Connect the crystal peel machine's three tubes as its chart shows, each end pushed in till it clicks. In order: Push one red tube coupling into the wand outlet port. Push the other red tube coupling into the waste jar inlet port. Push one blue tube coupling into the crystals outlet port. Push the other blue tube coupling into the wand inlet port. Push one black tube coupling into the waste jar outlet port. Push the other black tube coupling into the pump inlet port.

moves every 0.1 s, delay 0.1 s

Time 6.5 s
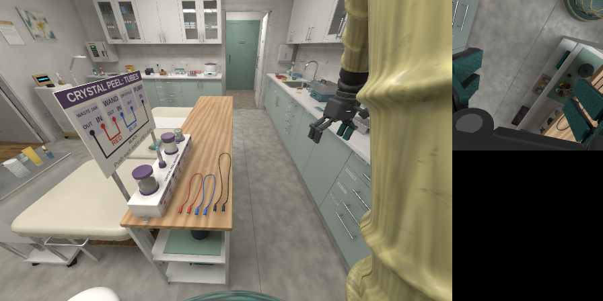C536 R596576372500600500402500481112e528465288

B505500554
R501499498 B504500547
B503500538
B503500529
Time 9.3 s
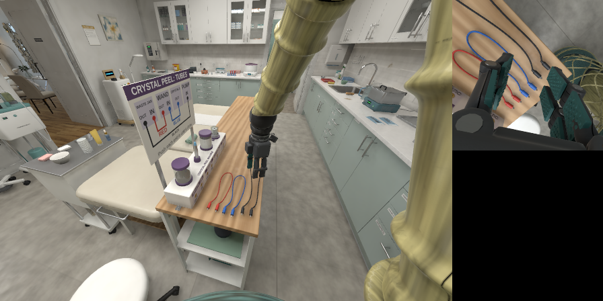C536 R526611364501600500537499407050e534463285

R449527496500460501500e504510527
R447530496500461501500e498514531
R448533496500463501500e492517533
R450534496500467501500e487519533
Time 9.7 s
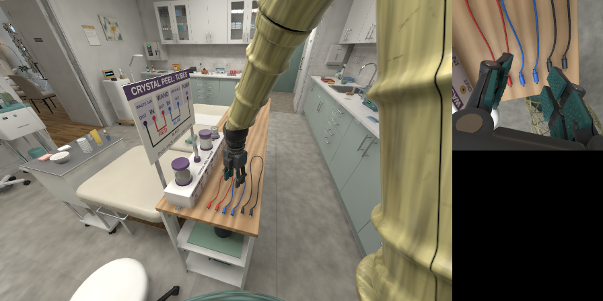C536 R504624361501600500582499443050e532469297

R456532496500474501500e484520530
R462530497500480501500e481520526
R470526498500488501500e481518520
R476522498500494501500e482515515
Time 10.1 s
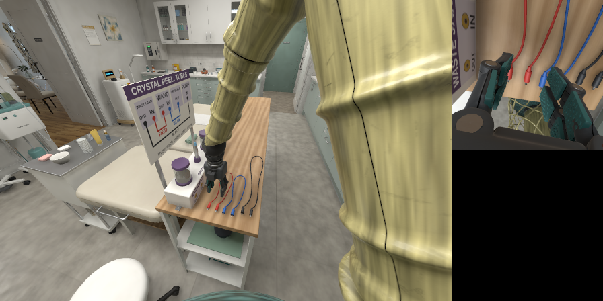C536 R487637360501600500595499470050e523477307

R483515499e486511509
R488511499e490508506
Re496504504
R499502500
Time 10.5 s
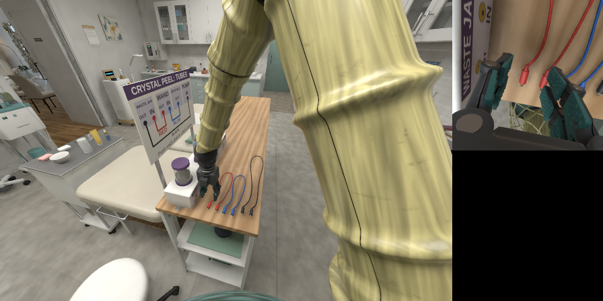C536 R482642359501600500596500472050e518480310

R500500500
hold
hold
hold
R501508498500504500478
